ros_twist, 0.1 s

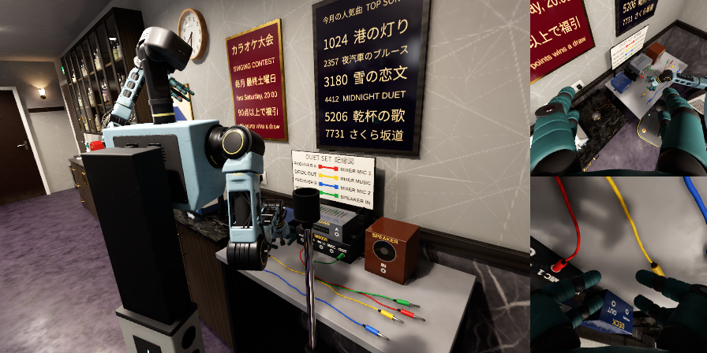R 382 -191 66, 41 8 -91, -51 84 -16, 38, tips 19 -27 112, 19 27 112, -19 27 112, -19 -27 112. L 468 267 696, 33 -68 -66, -90 -43 0, 112, tips 19 66 131, 19 -66 131, -19 -66 131, -19 66 131. Base. Camera -528 -589 651, 86 43 -28, 42 -90 -8

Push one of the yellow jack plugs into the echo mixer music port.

right_twist: {linear: {x: -0.043, y: 0.086, z: -0.036}, angular: {x: -0.39, y: 0.68, z: 0.99}}
right_gripper: {position: 0.038}
right_thumb: {thumb_x: 0.000, thumb_y: 0.000, thumb_z: 0.000}
right_index: {index_x: 0.000, index_y: 0.000, index_z: 0.000}
right_middle: {middle_x: 0.000, middle_y: 0.000, middle_z: 0.000}
right_ring: {ring_x: 0.000, ring_y: 0.000, ring_z: 0.000}
left_twist: {linear: {x: 0.000, y: 0.000, z: 0.000}, angular: {x: 0.00, y: 0.00, z: 0.00}}
left_gripper: {position: 0.112}
left_thumb: {thumb_x: 0.000, thumb_y: 0.000, thumb_z: 0.000}
left_index: {index_x: 0.000, index_y: 0.000, index_z: 0.000}
left_middle: {middle_x: 0.000, middle_y: 0.000, middle_z: 0.000}
left_ring: {ring_x: 0.000, ring_y: 0.000, ring_z: 0.000}
cmd_vel: {linear: {x: 0.000, y: 0.000}, angular: {z: 0.00}}
